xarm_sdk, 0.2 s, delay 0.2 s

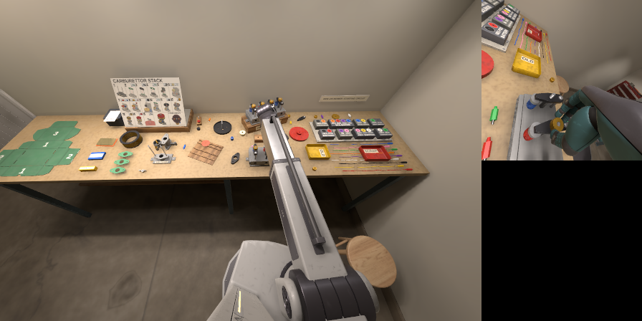R 656 193 975, -1 0 -100, -25 -97 0, 21, tips 15 28 122, 24 64 123, 6 64 123, -8 28 64, -17 31 56. Base. Camera 22 197 1678, 54 19 -82, 34 -94 0
arm.set_servo_cartesian([656.0, 193.0, 975.2, 179.9, 0.5, -14.5])
arm.set_gripper_position(189)
arm.move_thumb(15.4, 28.5, 122.1)
arm.move_index(23.7, 64.4, 122.7)
arm.move_middle(6.1, 63.9, 122.8)
arm.move_ring(-8.0, 28.3, 63.9)
arm.move_little(-17.3, 30.8, 56.1)
base.move(0.0, 0.0, 0.0)

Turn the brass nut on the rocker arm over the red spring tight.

arm.set_servo_cartesian([656.0, 192.8, 975.7, 180.3, 0.3, 27.9])
arm.set_gripper_position(243)
arm.move_thumb(15.4, 25.3, 122.0)
arm.move_index(23.7, 67.4, 122.7)
arm.move_middle(6.1, 66.9, 122.8)
arm.move_ring(-6.7, 28.4, 63.6)
arm.move_little(-16.8, 30.8, 56.5)
base.move(0.1, 0.0, 0.0)
